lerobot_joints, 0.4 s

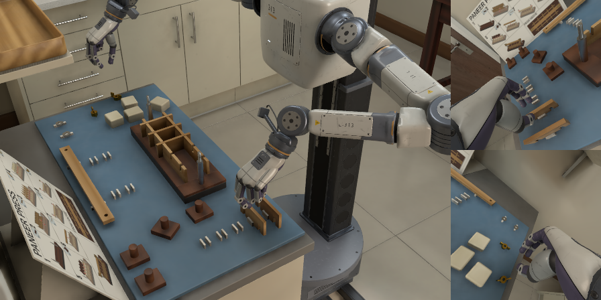R joints 78 84 -77 113 70 -60 34, 520 -406 975, 0 0 -100, 100 0 0, 20, tips 15 29 125, 24 64 126, 7 64 125, -10 40 66, -22 39 59. L joints 43 83 -59 136 44 -62 61, 432 308 892, 0 0 -100, -100 1 0, 20, tips 15 -29 124, 24 -64 126, 6 -64 125, -10 -40 66, -21 -39 59. Torso joints 665. Base. Camera 951 1096 1758, -39 -69 -60, -86 52 -3
{"right_j1.pos": 78.4, "right_j2.pos": 83.5, "right_j3.pos": -76.8, "right_j4.pos": 113.1, "right_j5.pos": 69.6, "right_j6.pos": -60.4, "right_j7.pos": 34.3, "right_grip.pos": 21, "right_thumb_x.pos": 15.0, "right_thumb_y.pos": 29.3, "right_thumb_z.pos": 124.7, "right_index_x.pos": 23.9, "right_index_y.pos": 64.0, "right_index_z.pos": 125.6, "right_middle_x.pos": 6.5, "right_middle_y.pos": 64.0, "right_middle_z.pos": 125.3, "right_ring_x.pos": -9.7, "right_ring_y.pos": 40.4, "right_ring_z.pos": 65.6, "right_little_x.pos": -21.6, "right_little_y.pos": 39.3, "right_little_z.pos": 59.2, "left_j1.pos": 43.2, "left_j2.pos": 83.3, "left_j3.pos": -58.7, "left_j4.pos": 135.6, "left_j5.pos": 43.6, "left_j6.pos": -61.9, "left_j7.pos": 61.2, "left_grip.pos": 20, "left_thumb_x.pos": 14.6, "left_thumb_y.pos": -29.5, "left_thumb_z.pos": 124.2, "left_index_x.pos": 23.9, "left_index_y.pos": -64.3, "left_index_z.pos": 125.7, "left_middle_x.pos": 6.0, "left_middle_y.pos": -63.9, "left_middle_z.pos": 125.3, "left_ring_x.pos": -9.6, "left_ring_y.pos": -39.8, "left_ring_z.pos": 66.1, "left_little_x.pos": -21.2, "left_little_y.pos": -38.9, "left_little_z.pos": 59.3, "t1.pos": 665.2, "forward.pos": 0.0, "left.pos": 0.0, "turn_left.pos": 0.0}

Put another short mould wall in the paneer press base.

{"right_j1.pos": 78.4, "right_j2.pos": 83.5, "right_j3.pos": -76.8, "right_j4.pos": 113.1, "right_j5.pos": 69.6, "right_j6.pos": -60.4, "right_j7.pos": 34.3, "right_grip.pos": 21, "right_thumb_x.pos": 15.1, "right_thumb_y.pos": 28.6, "right_thumb_z.pos": 124.0, "right_index_x.pos": 23.9, "right_index_y.pos": 64.0, "right_index_z.pos": 125.6, "right_middle_x.pos": 6.5, "right_middle_y.pos": 64.7, "right_middle_z.pos": 125.5, "right_ring_x.pos": -9.8, "right_ring_y.pos": 40.6, "right_ring_z.pos": 65.7, "right_little_x.pos": -21.5, "right_little_y.pos": 39.3, "right_little_z.pos": 59.3, "left_j1.pos": 42.5, "left_j2.pos": 83.4, "left_j3.pos": -59.1, "left_j4.pos": 135.5, "left_j5.pos": 42.0, "left_j6.pos": -61.3, "left_j7.pos": 62.1, "left_grip.pos": 20, "left_thumb_x.pos": 14.7, "left_thumb_y.pos": -29.3, "left_thumb_z.pos": 124.2, "left_index_x.pos": 23.2, "left_index_y.pos": -64.1, "left_index_z.pos": 125.7, "left_middle_x.pos": 5.9, "left_middle_y.pos": -63.6, "left_middle_z.pos": 124.9, "left_ring_x.pos": -9.7, "left_ring_y.pos": -39.8, "left_ring_z.pos": 66.2, "left_little_x.pos": -21.0, "left_little_y.pos": -38.8, "left_little_z.pos": 59.3, "t1.pos": 665.1, "forward.pos": 0.0, "left.pos": 0.0, "turn_left.pos": 0.0}
